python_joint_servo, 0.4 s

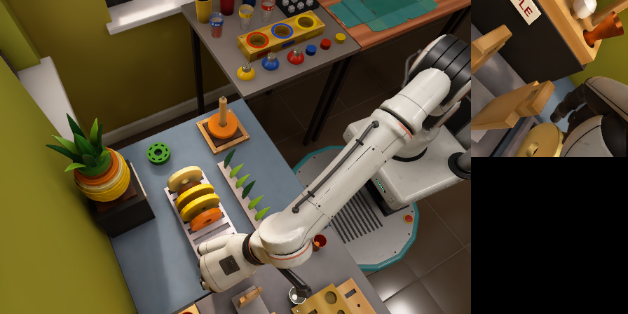R joints -20 31 88 -44 49 14, 708 149 89, -16 -32 -93, 98 9 -20, 77, tips 21 0 177, 22 133 178, 9 62 106, -14 57 94, -31 56 84. Torso joints 461. Base. Camera 793 313 982, -22 -43 -88, -92 39 4
arm.servo_j([-0.341, 0.546, 1.536, -0.766, 0.854, 0.246])
arm.gripper.move(0.077)
arm.move_thumb(0.021, 0.000, 0.177)
arm.move_index(0.022, 0.133, 0.178)
arm.move_middle(0.009, 0.062, 0.106)
arm.move_ring(-0.014, 0.057, 0.094)
arm.move_little(-0.031, 0.056, 0.084)
torso.move(0.461)
base.move(0.000, 0.000, 0.000)

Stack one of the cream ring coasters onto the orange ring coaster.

arm.servo_j([-0.342, 0.551, 1.544, -0.770, 0.837, 0.263])
arm.gripper.move(0.051)
arm.move_thumb(0.021, 0.019, 0.177)
arm.move_index(0.022, 0.113, 0.178)
arm.move_middle(0.009, 0.062, 0.103)
arm.move_ring(-0.014, 0.057, 0.091)
arm.move_little(-0.030, 0.056, 0.082)
